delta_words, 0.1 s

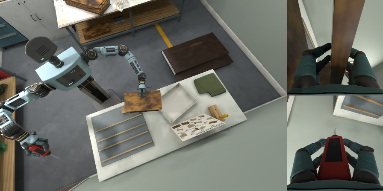R -710 826 -89, 45 67 -59, 80 0 61, 35, tips 19 -27 129, 19 24 129, -19 25 130, -19 -24 130. L -51 1016 336, 3 1 -100, 1 -100 -1, 9, tips 18 11 130, 19 -14 130, -19 -17 131, -19 8 130. Base. Camera 1335, -4 94 34, 100 4 0

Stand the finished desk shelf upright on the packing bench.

R left 3 up 2 tipaway 0 close 15t500531486i500455470m499456473r501544472 L left 1 up 4 away 1 tipnear 1 close 9t500469478i500546462m500549459r500457459
